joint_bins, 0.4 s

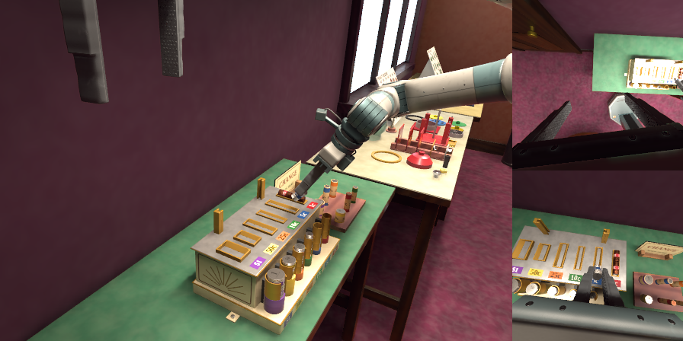R joints 64 36 -80 125 38 -100 -88, 595 -161 209, 51 -10 -85, -20 -98 0, 21. L joints 121 38 -101 63 -72 108 -155, 686 375 585, 0 0 -100, 0 -100 0, 128. Torso joints 872. Base. Camera 431 725 673, 29 -86 -43, -94 -33 4

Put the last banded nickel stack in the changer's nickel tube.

130 126 143 103 192 129 111 0 128 128 128 128 128 128 128 255 128 128 128 128
